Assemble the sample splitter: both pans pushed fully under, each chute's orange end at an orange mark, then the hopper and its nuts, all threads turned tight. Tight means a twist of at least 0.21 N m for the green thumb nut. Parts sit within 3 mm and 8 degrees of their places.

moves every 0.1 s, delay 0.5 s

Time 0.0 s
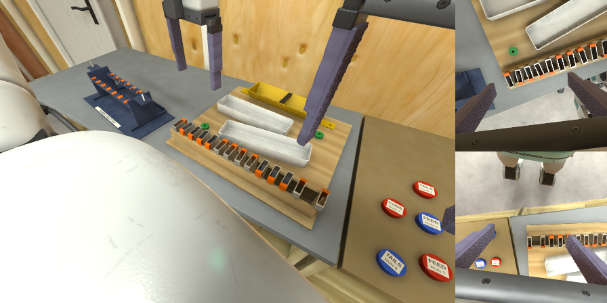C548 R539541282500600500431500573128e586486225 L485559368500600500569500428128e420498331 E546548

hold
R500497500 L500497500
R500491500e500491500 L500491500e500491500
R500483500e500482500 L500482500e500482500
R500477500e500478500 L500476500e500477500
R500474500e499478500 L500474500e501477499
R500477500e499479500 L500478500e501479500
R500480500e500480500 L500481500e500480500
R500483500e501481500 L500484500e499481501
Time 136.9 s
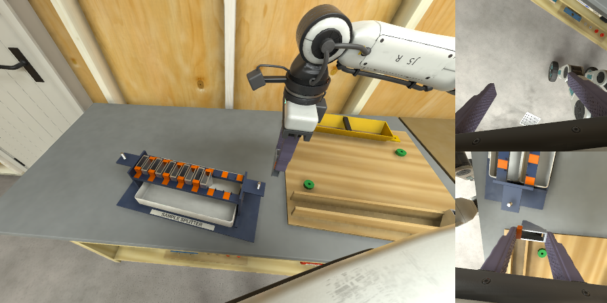C548 R530589326500600500522500597051e601534315 L387581229500600500583500555128e402510156 E483548

R472516498500501501500
R486513499
hold
R500500500
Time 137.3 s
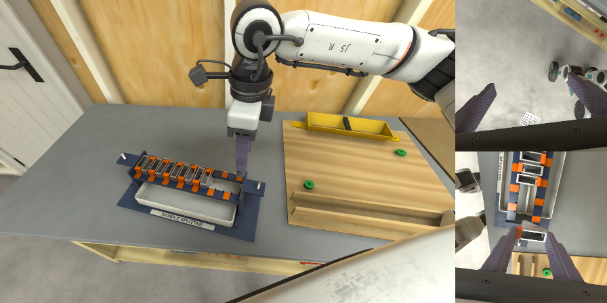C548 R507587324501600499524500597051e579531323 L387581229500600500583500555128e402510156 E483548

hold
R500502500
R499511500
R497522501
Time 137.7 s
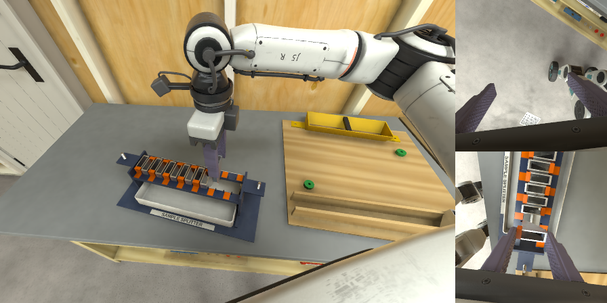C548 R497592323500600500525500597051e572533325 L387581229500600500583500555128e402510155 E483548

R496530501501500500500
R495533501
R497527500
R499519501500500501511
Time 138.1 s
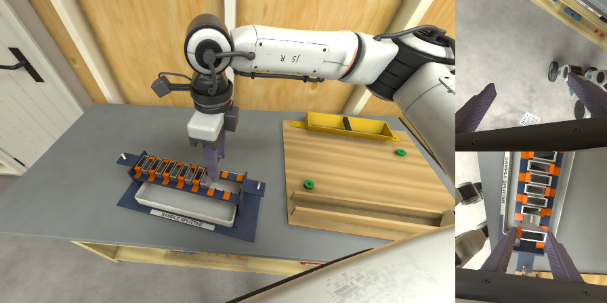C548 R497593323500600500525500597051e572534325 L387581229500600500583500555128e402510156 E483548

R500510500
hold
hold
hold
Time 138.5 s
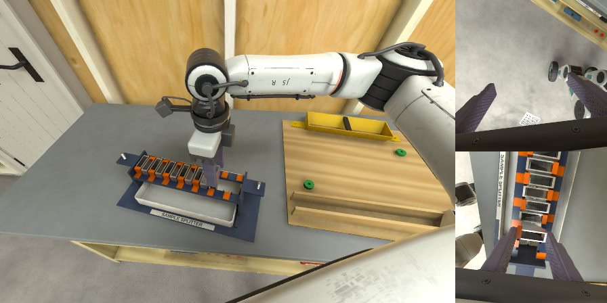C548 R495606323500600500525500597051e570540325 L387581229500600500583500555128e402510156 E483548

hold
R506484500
R514470498500500500506
R529474496
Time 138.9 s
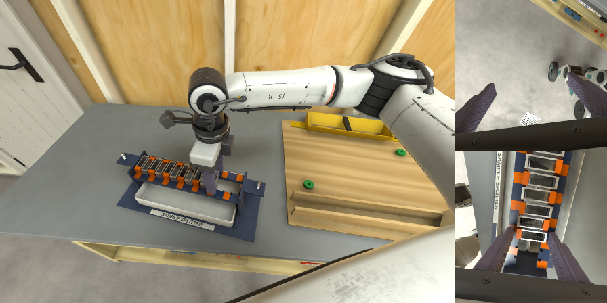C548 R495609323500600500525500597062e570542325 L387581229500600500583500555128e402510156 E483548

R545487493e543492491
R553497492499499499500e551495485
R554502492
R554504492500499499500
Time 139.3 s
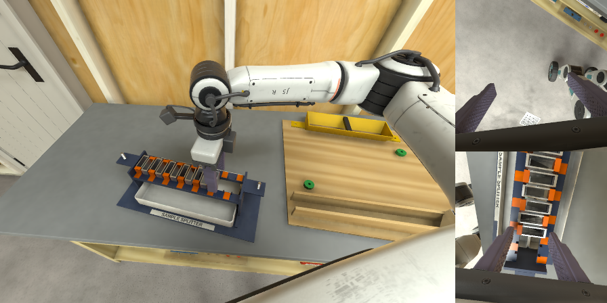C548 R499601323499600501525500597062e574539325 L387581229500600500583500555128e402510156 E483548

R554504492
R554505491499499499500
R554504492
R554504492
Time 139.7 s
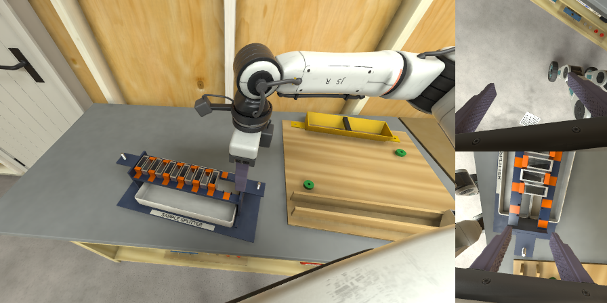C548 R519600320500600500525500597068e595537318 L387581229500600500583500555128e402510156 E483548

R553504492500499500500
R553504492
R554504492
R554504492499499499500
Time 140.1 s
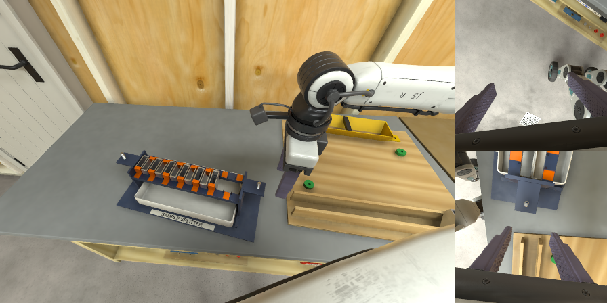C548 R543602316500600500523500597068e617538302 L387581229500600500583500555128e402510155 E483548

R554503492
R554503492500499499500e512498443
R554504492e507500446
R554504492e502499450
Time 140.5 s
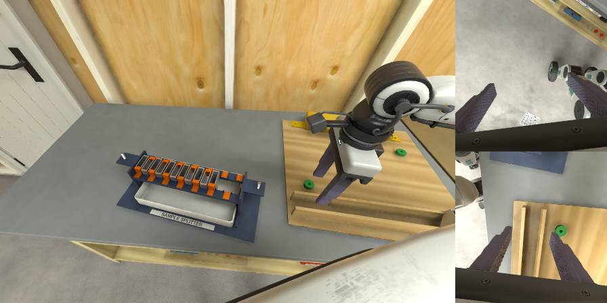C548 R567603312499600501522500597068e634537277 L387581229500600500583500555128e402510156 E483548

R554504492500499499500e499499456
R553504492
R553504493
R554504492500499499500
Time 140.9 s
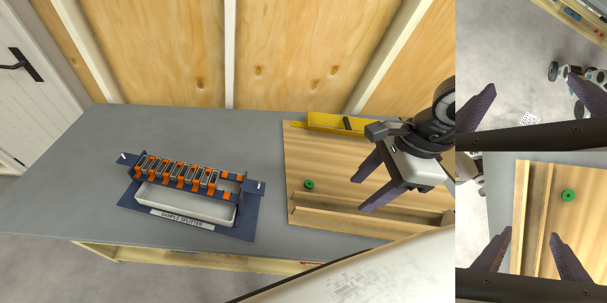C548 R594605308499600500521500598068e640537251 L387581229500600500583500555128e402511156 E483548

R554504492e495499480
R554504492500499499500e496502485 Le501499500
R553503492e497501489
R553503492500499499500e498499493
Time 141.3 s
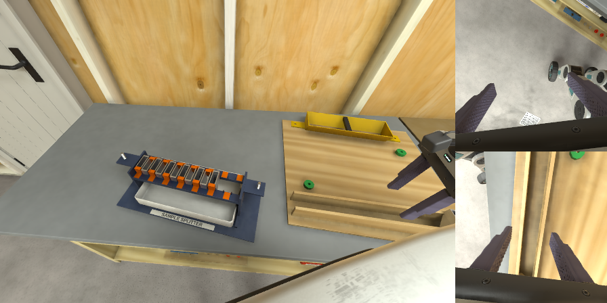C548 R614607305499600500520500598068e638535233 L387581229500600500583500555128e402510156 E483548

R554504492e500501500
R554504493500499499500e501502503
R553505493e502503506
R549509493500499499500
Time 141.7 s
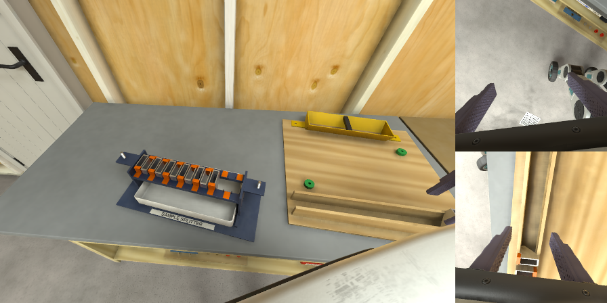C548 R638608301499600500519500598068e636535226 L387581229500600500583500555128e402510156 E483548

R543514494
R529522497500499499500
R514526500
R505517501
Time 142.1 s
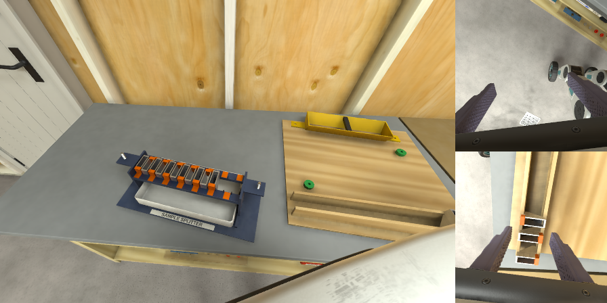C548 R662610297499600500518500598068e637536227 L387581229500600500583500555128e402510156 E483548

hold
R499500500
hold
hold
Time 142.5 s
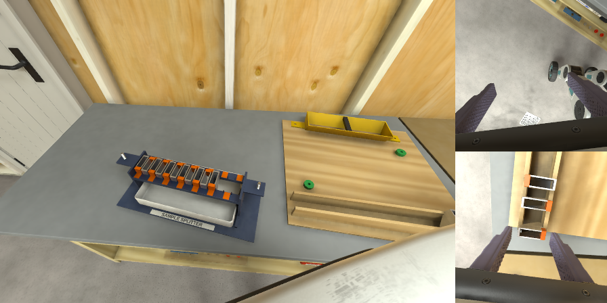C548 R675619295499600500516500599068e638538231 L387581229500600500583500555128e402510156 E483548

R500501501
R499501501500500500460
R499501501500500500460
R499500500500500500460
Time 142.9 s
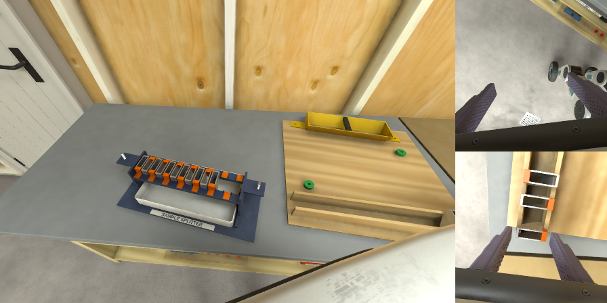C548 R675621295500600500516500599068e638538231 L387581229500600500583500555128e402510156 E483548

hold
R500500500500500500460
R500500500500500500490
R500497500500500500490
R500482500500500500490e500499497
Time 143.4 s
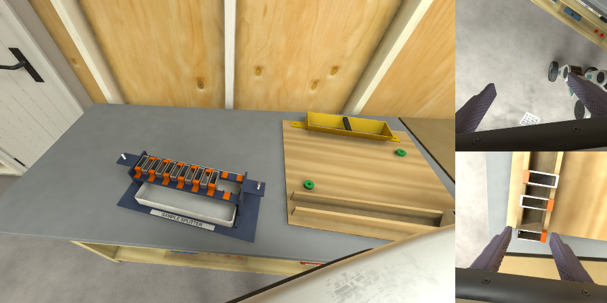C548 R675621295500600500516500599057e638538232 L387581229500600500583500555128e402510156 E483548

R499466500e500497495
R490458501
R479457503
R466466505
R456477506500501501500e497497490
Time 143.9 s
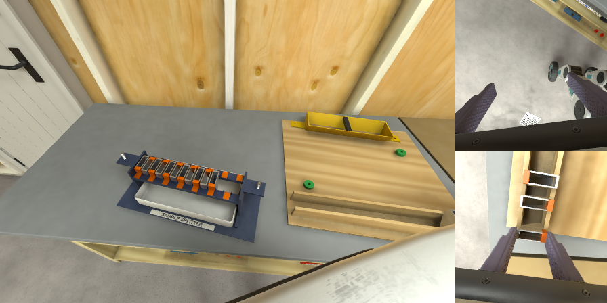C548 R675620295500600500516500599051e638538231 L387581229500600500583500555128e402510156 E483548

R450486507e498501493
R447492507499501501500e499500496
R446496508499501501500e500498500
R446497508500501501500e501500504
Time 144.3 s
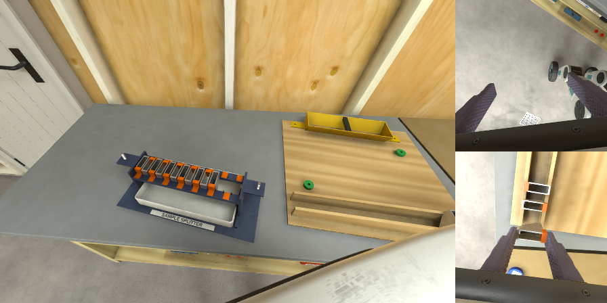C548 R666601297501600500516500599051e637534227 L387581229500600500583500555128e402510156 E483548

R446497508e503503509
R447496509500501501500 Le500498499
R447497509e504498519
R447497507e504497522 Le500503499
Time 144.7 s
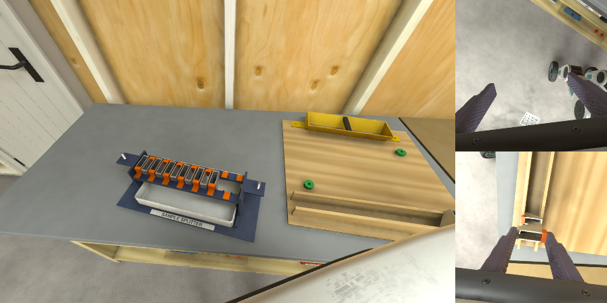C548 R644595300501600500518500598051e636532225 L387581229500600500583500555128e402510156 E483548

R446496507500501501500e505499527
R447496508e504501535
R447497508e503504541
R447496508500501501500
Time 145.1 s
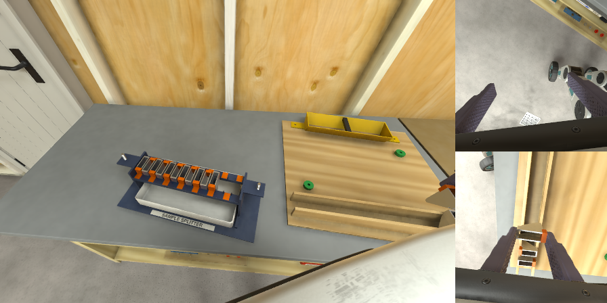C548 R621593304501600500519500598051e638533231 L387580229500600500583500555128e402510156 E483548

R447496508
R447496508500501501500
R447496508
R448496508500501501500
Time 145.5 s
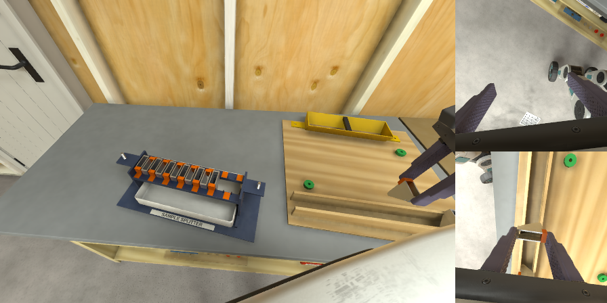C548 R597592307501600500520500598051e640534246 L387581229500600500583500555128e402510156 E483548

R447497508
R447496508500501501500
R447496508e462502554
R447496508500501501500e458498549
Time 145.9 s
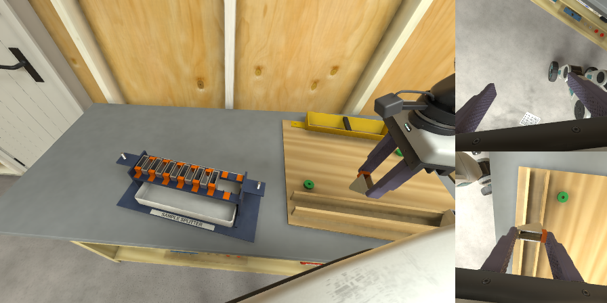C548 R574591311501600500521500598051e636536271 L387581229500600500583500555128e402510156 E483548

R447496508
R447496507501501501500
R447496507
R447496507500501501500e451490526
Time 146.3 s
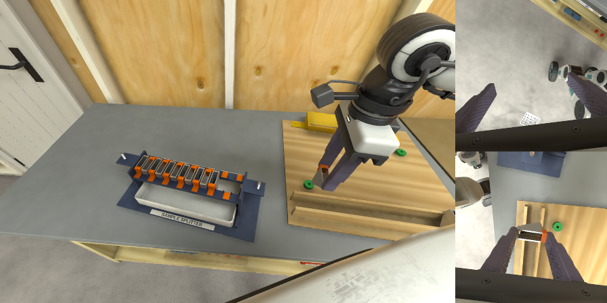C548 R550589314501600500523500597051e621538298 L387581229500600500583500555128e402510156 E483548

R447498508e450485521
R449501508e453489516
R459510506501500501500
R472518504
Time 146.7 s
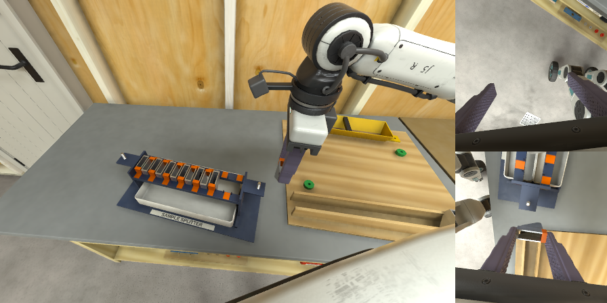C548 R527587318500600500524500597051e600538316 L387581229500600500583500555128e402510156 E483548

R486513503
R497505501
hold
hold
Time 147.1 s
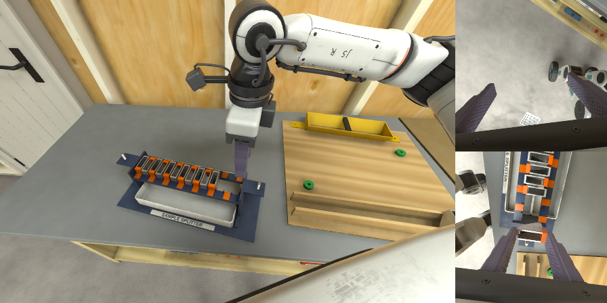C548 R507588321501600499525500597051e579534323 L387581229500600500583500555128e402510156 E483548

R499511500499501500500
R498524501
R497532501
R496533501
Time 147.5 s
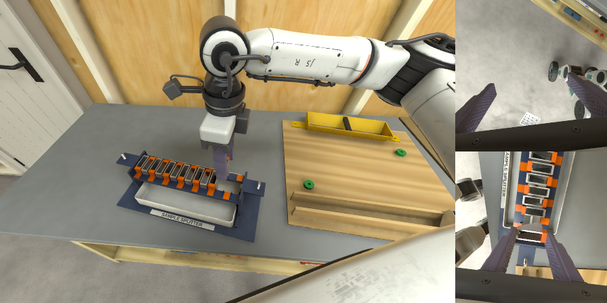C548 R502592322500600500525500597051e577535324 L387581229500600500583500555128e402510156 E483548

R497527501
R499519500500500500511
R500509500
hold
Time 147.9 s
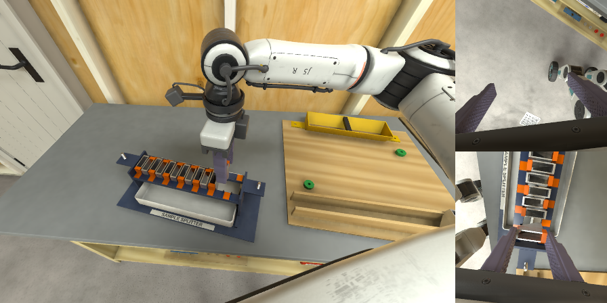C548 R502599322500600499526501597051e576540324 L387581229500600500583500555128e402510156 E483548

hold
R500500500
hold
hold
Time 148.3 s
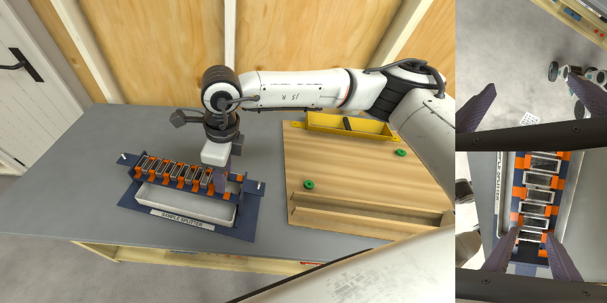C548 R500610322500600499526501597051e576544324 L387581229500600500583500555128e402510156 E483548

R504484499
R512471498500500500506
R529475496
R545487494500499500500
R552497493
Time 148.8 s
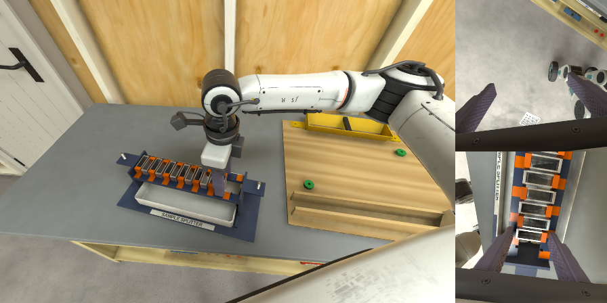C548 R501609322500600499526501597062e576544324 L387581229500600500583500555128e402510156 E483548

R553503492500499499500
R552505492
R552504492499499499500
R553504493499499500500
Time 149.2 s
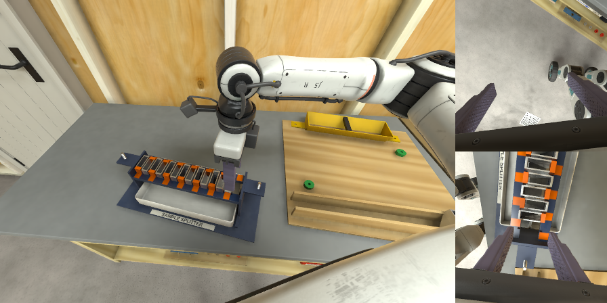C548 R513600320500600500525500597066e588540321 L387581229500600500583500555128e402510156 E483548

R553505493500499500500
R552505492500499499500
R552504492
R552504492500499499500
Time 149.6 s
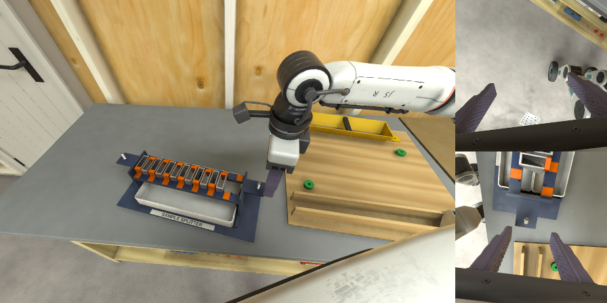C548 R536602317500600500524500597068e610540309 L387581229500600500583500555128e402510156 E483548

R553504493
R553504493
R553504492499499500500e514495444
R552504492
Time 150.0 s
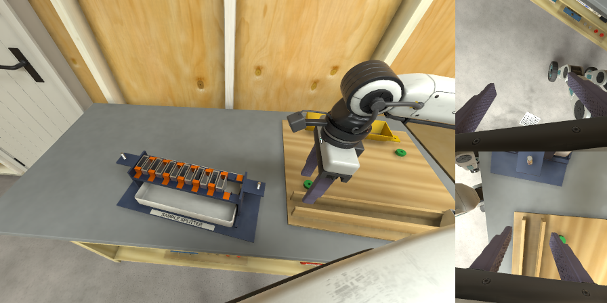C548 R559604313500600500523500597068e629539286 L387581229500600500583500555128e402510156 E483548

R552504493500499499500
R553505492500499499500
R553505492500499499500
R553504493500499499500e497499465
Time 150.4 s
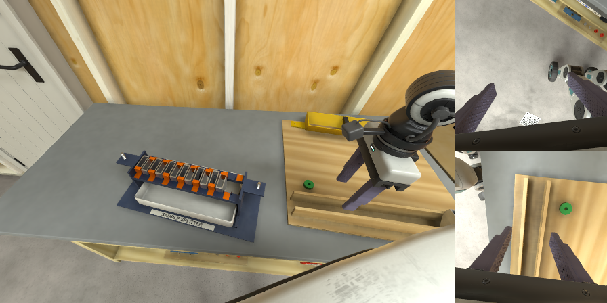C548 R585605309499600499521501598068e639535260 L387581229500600500583500555128e402510156 E483548

R552504493500499499500
R552504493
R552504492500499499500
R552504493501498499500e496500485
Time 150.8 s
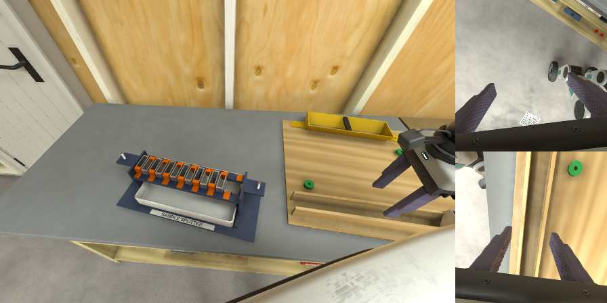C548 R605607306499600500520501598068e639532239 L387581229500600500583500555128e402510156 E483548

R552505493e497502490
R548509493500499500500e499503496 Le501498499
R542515494e501503502
R528522497e502504505
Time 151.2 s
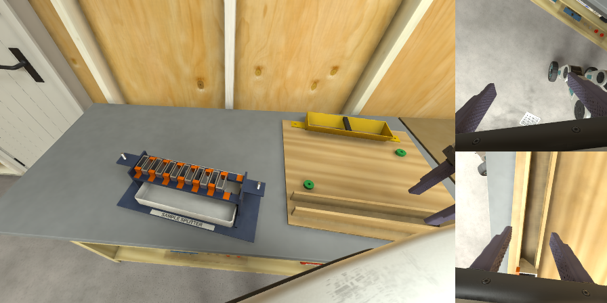C548 R631609302500600500518500598068e637532229 L387581229500600500583500555128e402510156 E483548

R513526498e501504503
R504517500
hold
R499500500
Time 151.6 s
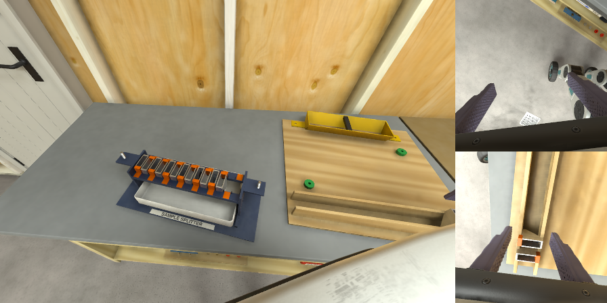C548 R651615299499600500517500599068e637533227 L387581229500600500583500555128e402510156 E483548

hold
R500500500500500500460
R500500500500500500460
R500500500500500500460
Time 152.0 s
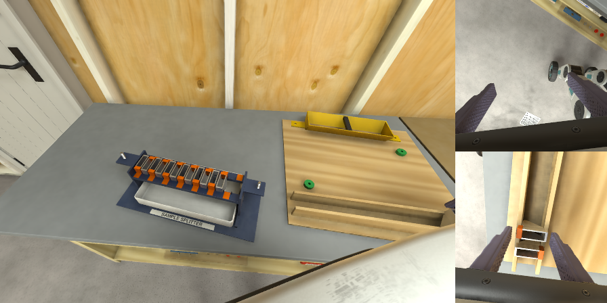C548 R653620299500600500517500599068e637534228 L387581229500600500583500555128e402510156 E483548

hold
R500500500500500500460
R500500500500500500490
R500497500500500500490
R500483500500500500490
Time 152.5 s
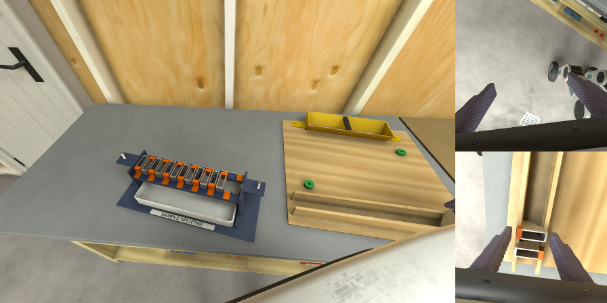C548 R653620299500600500517500599052e637534228 L387581229500600500583500555128e402510156 E483548

R498468500
R486462502e498497493
R472464504
R461474506
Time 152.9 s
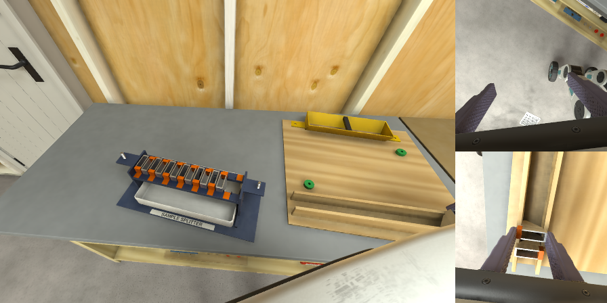C548 R653620299500600500517500599051e637534228 L387581229500600500583500555128e402510156 E483548

R453484506499501500500
R449490507e502499509
R449492508500501501500e504504512
R449492507
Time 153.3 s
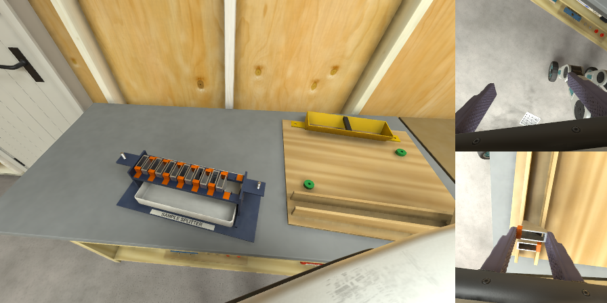C548 R647605300500600500517500599051e636532225 L387581229500600500583500555128e402510156 E483548

R449492508500501501500
R449492507
R449492507500501501500
R449492507e503508538
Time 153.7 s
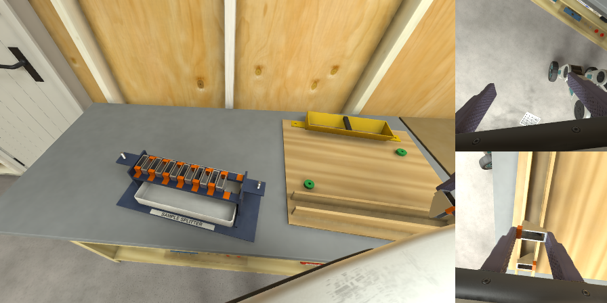C548 R626600303501600500518500598051e637531229 L387581229500600500583500555128e402510156 E483548

R449492507500501501500
R449491508
R449491508500501500500
R449492507500502500500
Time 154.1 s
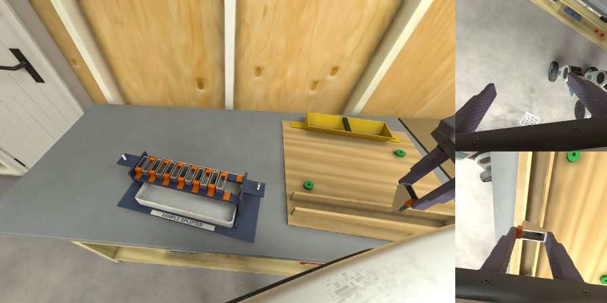C548 R600596306501600500520500598051e639532240 L387582229500600500583500555128e402510156 E483548

R449492507
R449492507500501501500
R449492507500501501500
R449492507500501501500
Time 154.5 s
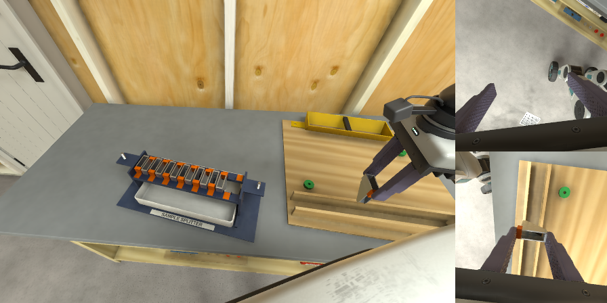C548 R578592310501600500521500598051e638535263 L387581229500600500583500555128e402510156 E483548

R449492507500501501500e459499550
R449492507
R449491507500501501500
R448492507e453487532
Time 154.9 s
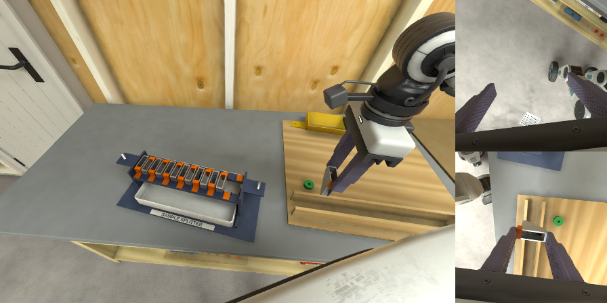C548 R558589313501600500523500597051e627538290 L387581229500600500583500555128e402510156 E483548

R449494508501501500500e454484527
R449499507e451491523
R452507506500501501500
R465518506
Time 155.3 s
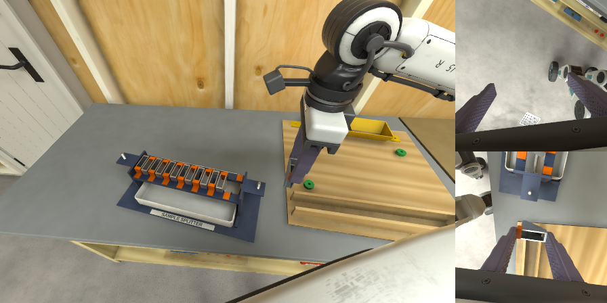C548 R535585316500600499524501597051e607538311 L387581229500600500583500555128e402510156 E483548

R479525504
R491518501
R498506500
R500501500
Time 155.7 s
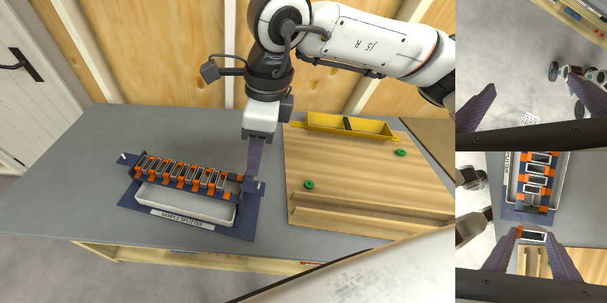C548 R513585319501600499526500597051e586533322 L387581229500600500583500555128e402510156 E483548

hold
R500502500
R500512501501500500500
R499524501
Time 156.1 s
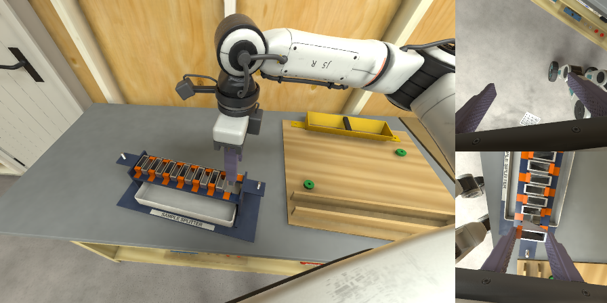C548 R508592320500600500526500597051e581537323 L387581229500600500583500555128e402510156 E483548

R497531501
R495533501500500501500
R497527501
R499519500500500500511
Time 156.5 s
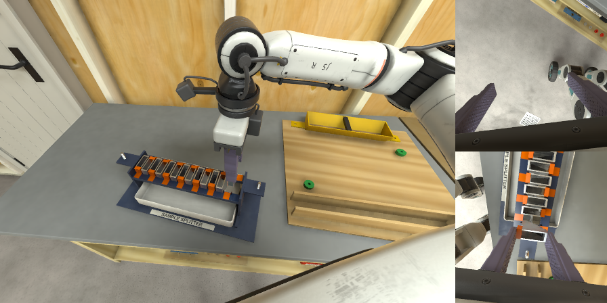C548 R507595320500600501526499597051e582538323 L387581229500600500583500555128e402510156 E483548

R500509500
hold
R500501500
hold
